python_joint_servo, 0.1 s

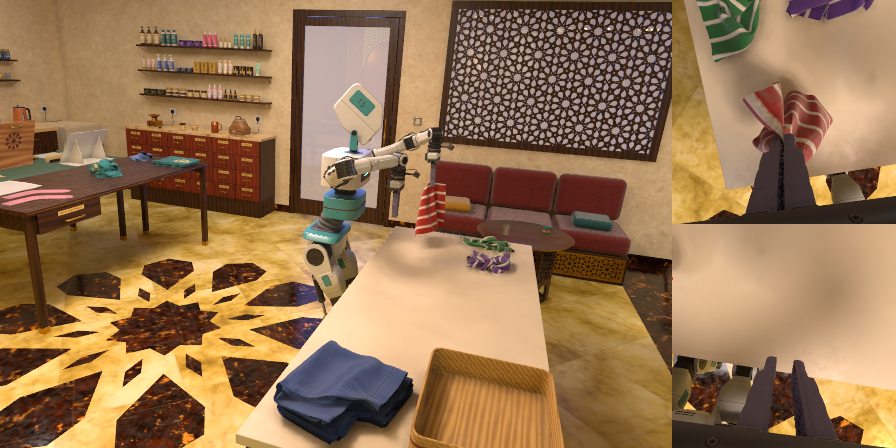R joints 130 63 -112 122 -68 93 -124, 360 -270 232, 0 0 -100, 0 -100 0, 19. L joints 114 17 -86 76 108 -104 60, 488 62 323, 6 -1 -100, -4 -100 0, 2. Torso joints 345. Base. Camera 716 -2445 857, -27 91 -30, 95 30 5
right.servo_j([2.269, 1.093, -1.949, 2.121, -1.182, 1.626, -2.161])
right.gripper.move(0.019)
left.servo_j([1.994, 0.289, -1.505, 1.327, 1.877, -1.808, 1.044])
left.gripper.move(0.002)
torso.move(0.345)
base.move(0.000, 0.000, 0.000)

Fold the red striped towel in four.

right.servo_j([2.267, 1.093, -1.951, 2.124, -1.185, 1.623, -2.160])
left.servo_j([2.062, 0.413, -1.540, 1.436, 1.920, -1.801, 1.028])
left.gripper.move(0.003)
torso.move(0.346)
